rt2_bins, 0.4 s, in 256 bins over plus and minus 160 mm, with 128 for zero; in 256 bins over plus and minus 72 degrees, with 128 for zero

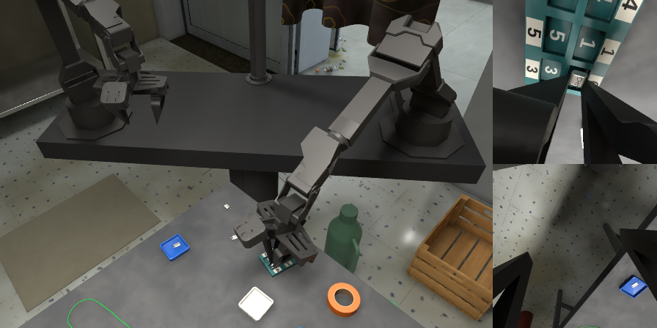R 256 -217 189, 1 -1 -100, -9 100 -1, 66. L 491 106 22, 18 -23 -96, 79 61 0, 10. Camera 902 135 684, -72 -13 -68, -13 99 -5

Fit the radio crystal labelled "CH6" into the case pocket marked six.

0 128 128 128 128 128 128 0 128 128 128 128 128 128 158
